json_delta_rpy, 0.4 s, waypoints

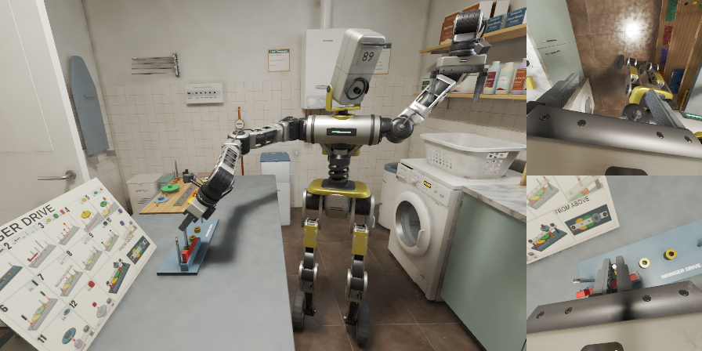R 604 -452 109, 10 -64 -76, -99 -15 -1, 9. L 229 332 466, 0 0 -100, 0 -100 0, 110. Base. Camera 1208 17 507, -90 -30 -32, -30 95 -3

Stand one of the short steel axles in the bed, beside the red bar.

{"right": {"position": {"x": 0.0, "y": 0.0, "z": -4.0}, "grip": 0.00}, "left": {"position": {"x": 0.0, "y": 0.0, "z": -0.1}}, "base": {"forward": 0.0, "left": 0.1, "turn_left": 0.0}}
